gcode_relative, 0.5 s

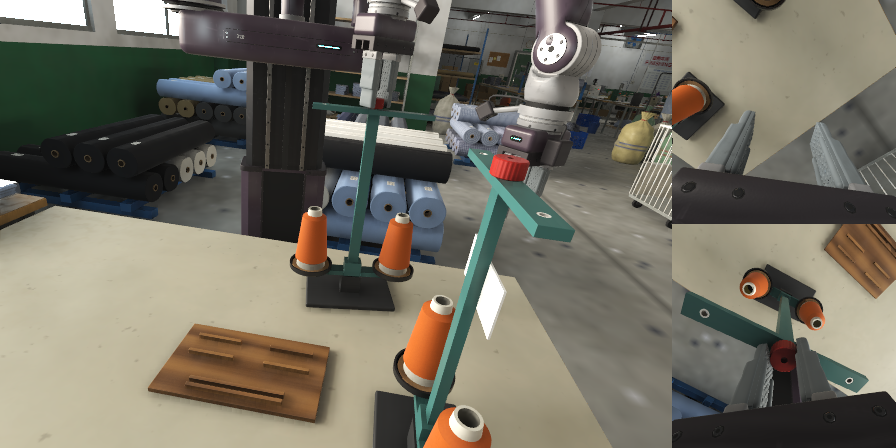R 296 144 395, 0 0 -100, 55 -83 0, 27. L 435 356 269, 0 -1 -100, -40 92 -1, 60. Base. Camera 939 -12 460, -90 16 -42, 12 99 10

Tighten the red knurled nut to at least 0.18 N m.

T1 G91 G1 X-0.5 Y-0.2 Z0.0 A-0.3 B0.1 C-54.0 S0.3
